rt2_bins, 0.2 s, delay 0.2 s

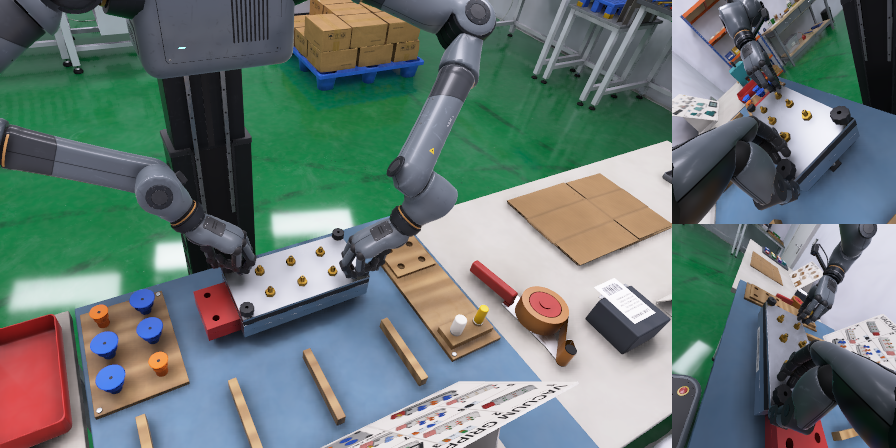R 305 -78 101, 0 0 -100, 50 87 0, 35, tips 17 21 123, 26 72 125, 6 73 124, -13 40 67. L 423 177 102, 0 2 -100, 19 98 2, 35, tips 17 -21 124, 26 -73 125, 6 -73 125, -13 -40 67. Base. Camera 937 -231 821, -62 39 -68, 46 88 9

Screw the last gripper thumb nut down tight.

0 128 127 128 128 128 169 162 128 128 128 128 128 128 128 128 128 128 128 128 128 128 127 127 128 170 162 128 128 128 128 128 128 128 128 128 128 128 128 128 128 128
